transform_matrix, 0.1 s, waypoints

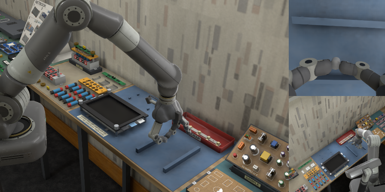R 607 -32 66, 4 3 -100, 88 47 5, 10, tips 0 -20 158, 30 101 174, 0 14 160, -30 102 173. Base. Camera 222 -1080 899, 23 83 -50, 97 -25 3
matrix: -0.475 0.879 0.038 0.607 0.880 0.474 0.025 -0.032 0.004 0.046 -0.999 0.066; gripper: 0.010; thumb: 0.000 -0.020 0.158; index: 0.030 0.101 0.174; middle: 0.000 0.014 0.160; ring: -0.030 0.102 0.173
base: 0.000 0.000 0.000

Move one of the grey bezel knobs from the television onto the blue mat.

matrix: -0.485 0.873 0.044 0.608 0.874 0.485 0.023 -0.051 -0.001 0.050 -0.999 0.027; gripper: 0.000; thumb: 0.000 -0.018 0.157; index: 0.030 0.104 0.172; middle: 0.000 0.011 0.158; ring: -0.030 0.104 0.172
